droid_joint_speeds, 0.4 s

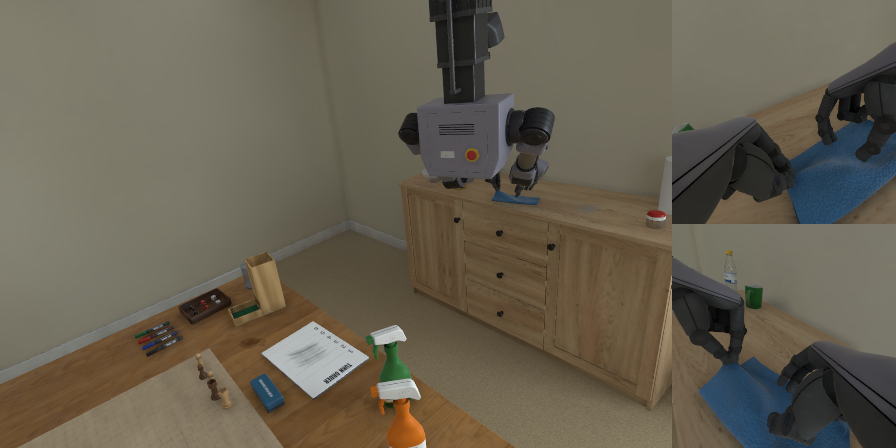R joints 38 -16 48 14 -50 -3, 663 -6 891, -7 42 -91, 98 20 2, 35, tips 15 23 124, 23 73 125, 5 73 125, -11 40 66, -27 38 59. L joints 32 -12 62 7 -54 -4, 667 95 908, 3 -26 -97, -98 16 -7, 0, tips 13 -42 124, 20 -48 125, 5 -49 126, -12 -43 56, -28 -40 51. Torso joints 554. Base. Camera -1476 -556 1737, 71 59 -39, 58 -80 -16

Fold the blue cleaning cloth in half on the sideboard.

[0.05, 0.02, -0.22, 0.31, 0.15, -0.10, 0.68, 0.000, 0.016, 0.000, -0.001, -0.007, 0.000, 0.000, -0.007, 0.000, 0.000, -0.001, -0.003, 0.000, 0.000, -0.004, 0.00, 0.03, 0.01, 0.11, -0.01, -0.01, 1.00, 0.000, 0.000, 0.000, 0.000, 0.000, 0.000, 0.000, 0.000, 0.000, 0.000, 0.000, 0.000, 0.000, 0.000, 0.000, 0.000, 0.000, 0.000, 0.000]
